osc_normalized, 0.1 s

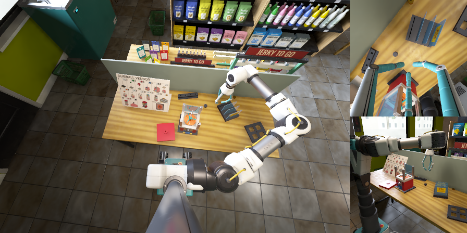R 538 -324 237, -1 1 -100, -99 -16 1, 28, tips 0 -20 199, 17 10 199, -17 10 199. Base. Camera 58 -8 1126, 36 2 -93, 3 -100 -1

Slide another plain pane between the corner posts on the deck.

[0.036, -0.130, -0.061, -0.003, -0.002, 0.057, 0.68, 0.000, 0.000, 0.000, 0.000, 0.000, 0.000, 0.000, 0.000, 0.000, 0.000, 0.000, 0.000]
